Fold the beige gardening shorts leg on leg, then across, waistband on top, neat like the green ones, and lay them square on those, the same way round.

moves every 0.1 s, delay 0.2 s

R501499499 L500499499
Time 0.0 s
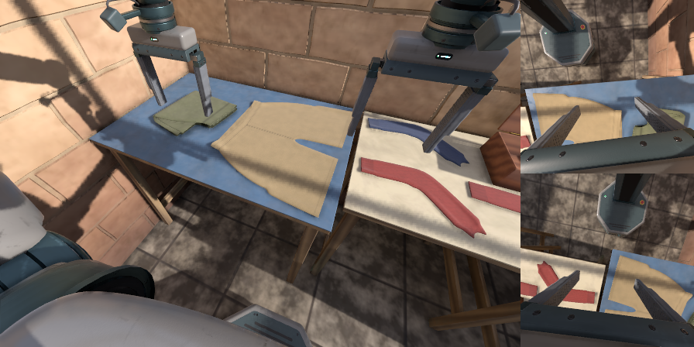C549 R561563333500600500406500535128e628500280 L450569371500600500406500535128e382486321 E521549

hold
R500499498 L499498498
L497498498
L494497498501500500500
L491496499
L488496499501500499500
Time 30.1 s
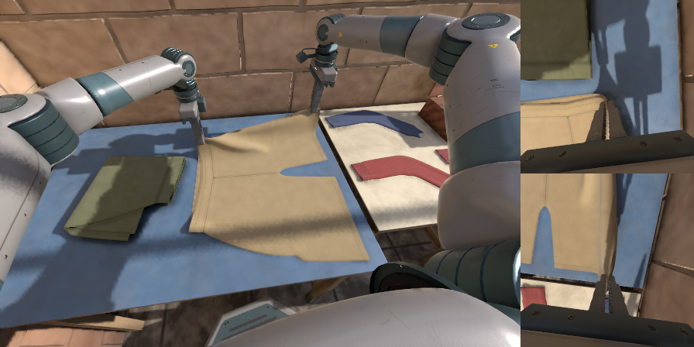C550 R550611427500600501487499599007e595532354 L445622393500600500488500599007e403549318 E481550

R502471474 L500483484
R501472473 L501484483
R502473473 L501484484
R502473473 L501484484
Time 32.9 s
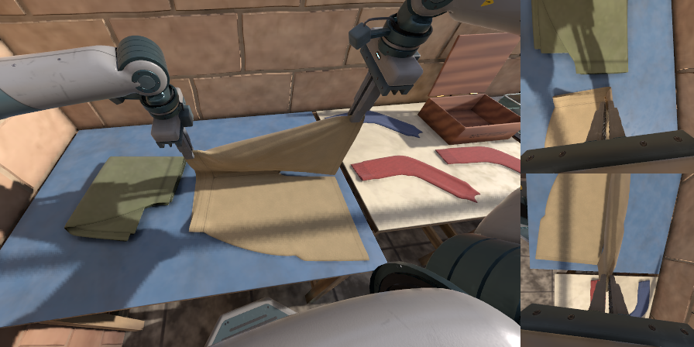C550 R556573361499598522490478597007e636522321 L449600355498598521490479597007e374534302 E481550

hold
L499499499
hold
hold
R500499500 L499500500
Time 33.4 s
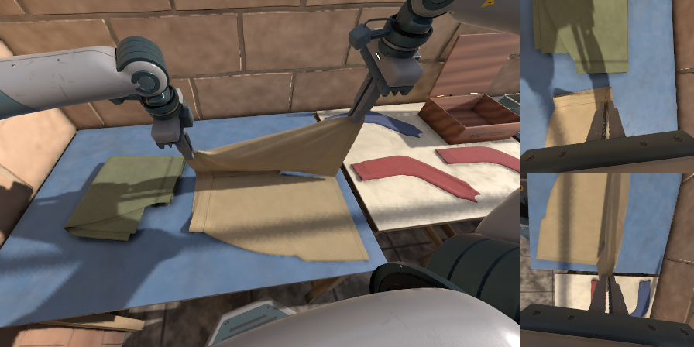C550 R556573361499598521490479597007e636522321 L449600355498598521490479597007e374534302 E481550

hold
hold
hold
hold
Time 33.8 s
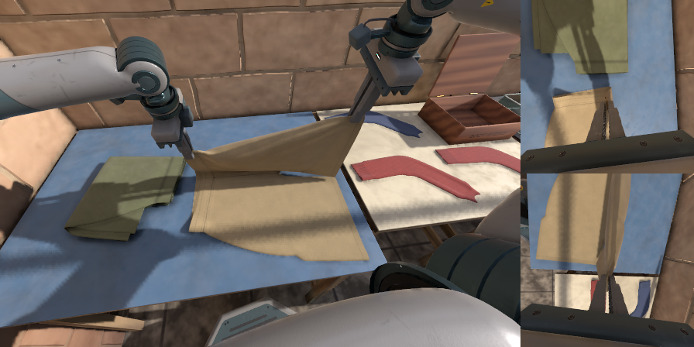C550 R556573361499598521490479597007e636522321 L449600355498598521490479597007e374534302 E481550

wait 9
R499498499
L499499499
R498498500 L498499499 B499499500
R497499500 L497499500e499497499 B498499499
R496499501 L496499501 B497499499
R495499502 L495498502 B496498499
R494498503 L493499502 B496498499
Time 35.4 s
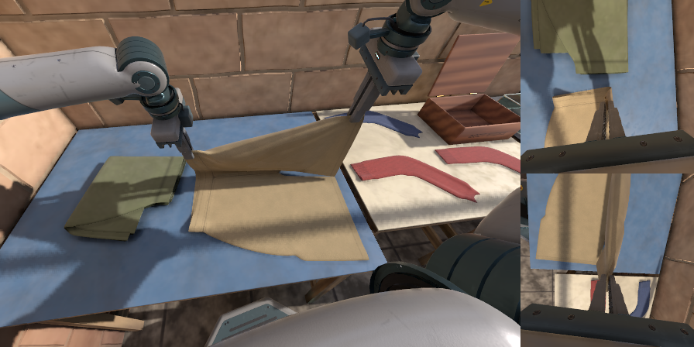C550 R556573362499598521490479597007e636522321 L448600356498598521490479597007e374534302 E481550

R493498504 L493499503 B495498499
R492498505 L492499504 B494497498
R491498506e492492507 L491499504501499500500 B493496498
R491499506 L490498504 B493496498
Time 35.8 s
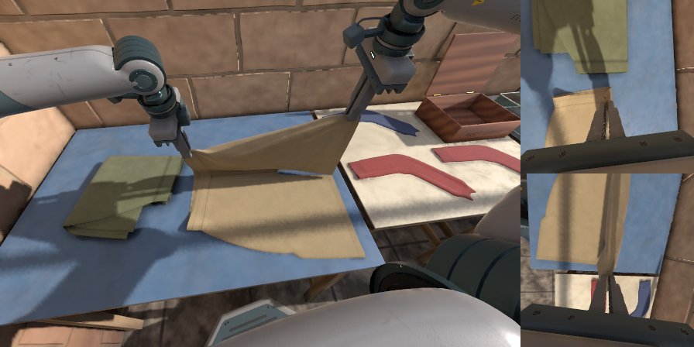C550 R554573363499598521490479597007e634521322 L447600357498598521490479597007e373533301 E481550

R489499507501499500500 L489499505 B492496498
R487499508 L487499506500499500500 B492496498
R487498509500499500500 L486499507 B491496498
R486498510 L486499507 B490496497
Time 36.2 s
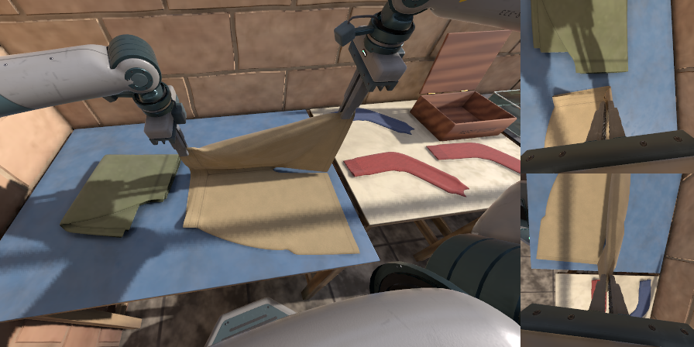C550 R551573366499598521490479597007e632518325 L443600359498598522489478597006e372534300 E481550

R486498510500499500500 L486499507 B489495497
R485498511 L485499508500499501500 B489494497
R484499512 L484499509 B489494497
R483499513501499500500 L483499510 B488494497
